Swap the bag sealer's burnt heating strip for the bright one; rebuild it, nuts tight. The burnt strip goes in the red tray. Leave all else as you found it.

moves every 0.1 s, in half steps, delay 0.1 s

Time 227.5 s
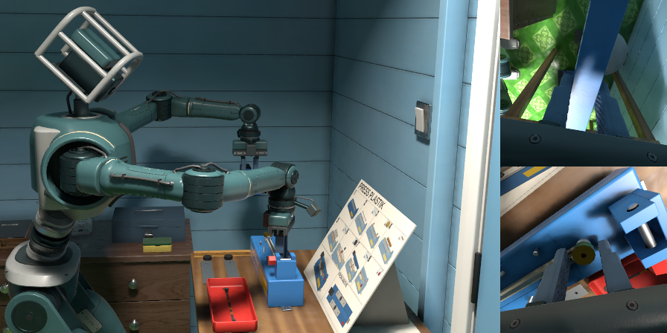C512 R520650654500600500487500401033e475589594 L501631798500600499599500510025e427572807

R500500500500380502500
R500500500500380500500
R500500498500380500500
R498500498500382502500
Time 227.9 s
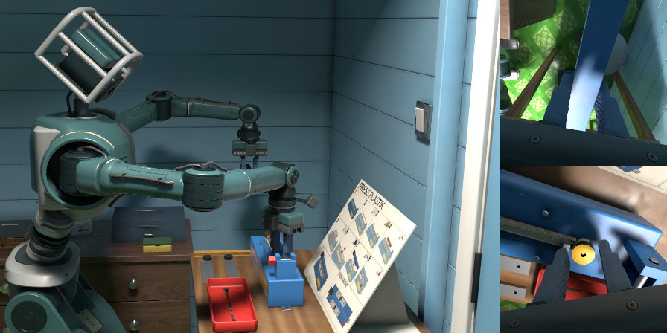C512 R520650654499600499570500428033e475588594 L501631798500600499599500510025e427572807

R500500500500382502500
R500498500500382500500
R500498500500380500500e502490500
R500498500500380500500
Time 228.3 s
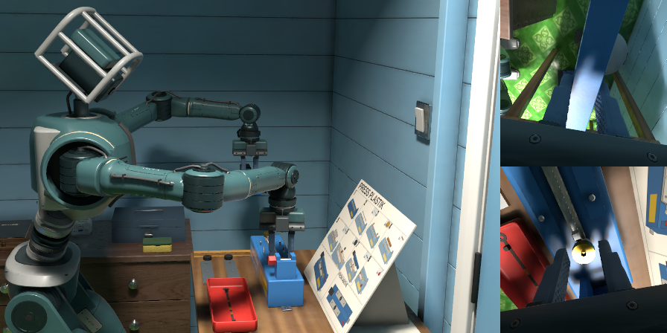C512 R520650654499600499600501509033e475589594 L501631798500600499599500510025e427572807

R500498500500380500500
R500500500500380500500
R500500500500382502500
R500500500500382502500
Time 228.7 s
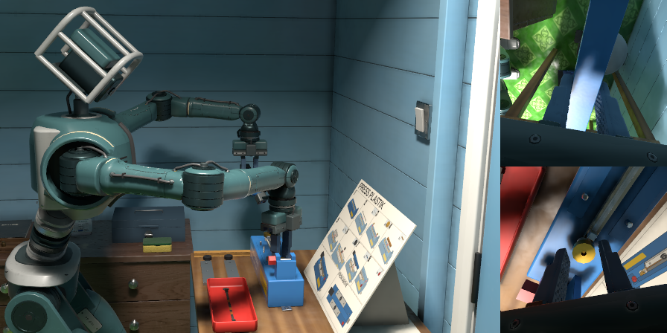C512 R520650654499600499555501583033e475588594 L501631798500600500599500510025e427572807

R500500500500380500500
R500500498500380500500
R498498498500398500467
R500498500500480500500
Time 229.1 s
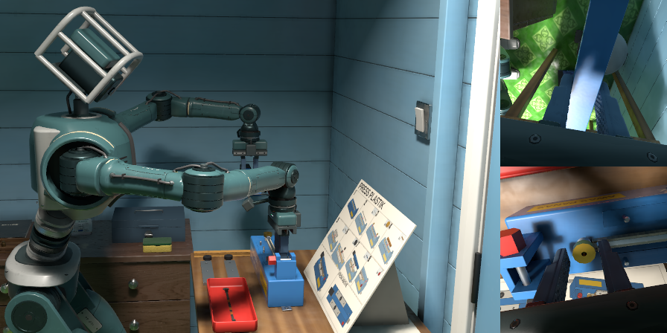C512 R520650654499600500480500598033e475589594 L501631798500600499599500510025e427572807

R500500500500568500500
R502500500500612500500e502492502
R502500500500620500500
R502500498500622498500
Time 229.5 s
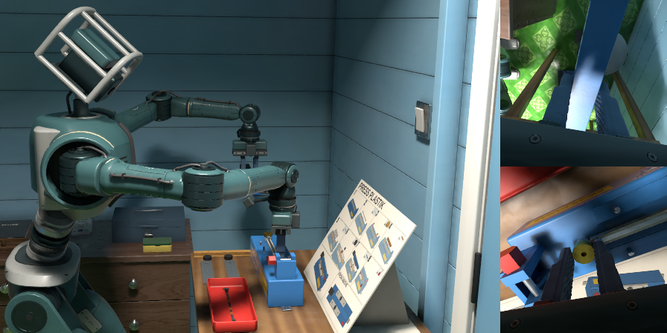C512 R520650655499600500518500598024e475588594 L501631798500600499599500510025e427572807

R502500498500620498500
R502500498500620500500
R502500498500620500500
R500500498498618500500
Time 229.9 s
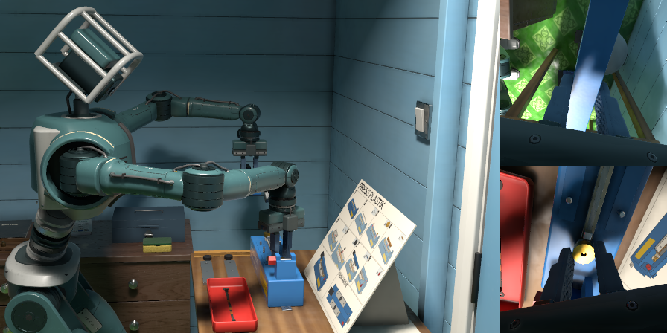C512 R520650655499600500583501556024e475588594 L501631798500600499599500510025e427572807

R500500498498618500500
R500500496498620500500
R500500496500620500500e500494498
R500500496500618498500
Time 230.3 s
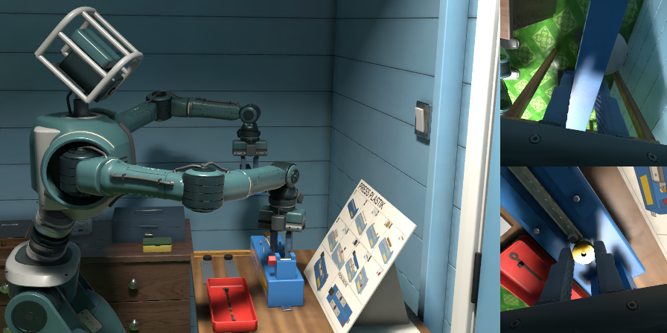C512 R520650655499600500592501460024e475589594 L501631798500600499599500510025e427572807

R498500496498618500500
R498500498498620500500
R498500498498620500500
R498500498500620500500
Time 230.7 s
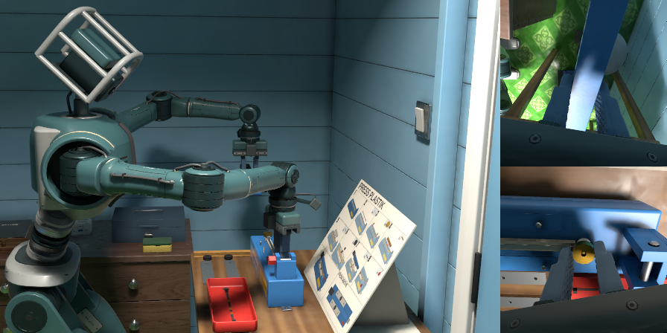C512 R520650655499600500526500404024e475588594 L501631798500600499599500510025e427572807

R498500498500618500500
R498500498500618500500e502494502
R498500498500620500500
R498500500500620500500
